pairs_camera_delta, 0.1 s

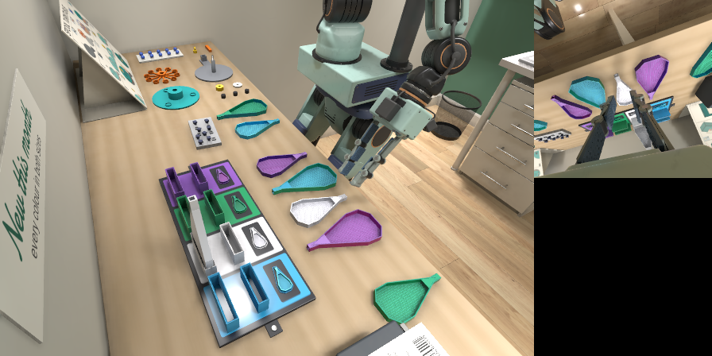R 193 -14 688, -51 78 37, 41 60 -69, 33. Base. Camera 543, 3 -73 -68

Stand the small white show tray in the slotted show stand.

position x=+10 y=+3 z=+14 rotation rx=+1.7 ry=-3.9 rz=-0.5 | base forward=+0 left=+0 turn_left=+0.0
